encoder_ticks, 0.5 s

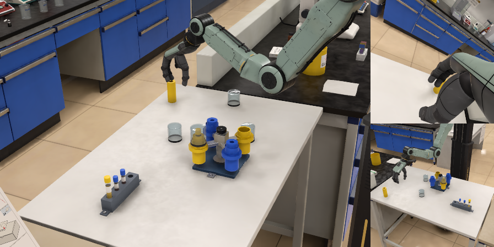R joints -5 28 87 -1 -79 1, 745 81 996, -2 0 -100, 100 8 -2, 60, tips 20 17 149, 31 95 150, 9 96 150, -13 48 80. Torso joints 741. Base. Camera -667 1249 1755, 68 -58 -46, -66 -75 -3
1986,2369,3040,2041,1146,2057,60,20,17,149,31,95,150,9,96,150,-13,48,80,741,0,0,2048

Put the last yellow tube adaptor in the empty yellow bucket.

2028,2517,2743,1988,1298,2140,60,19,16,149,31,96,150,9,96,150,-13,48,80,741,0,0,2048
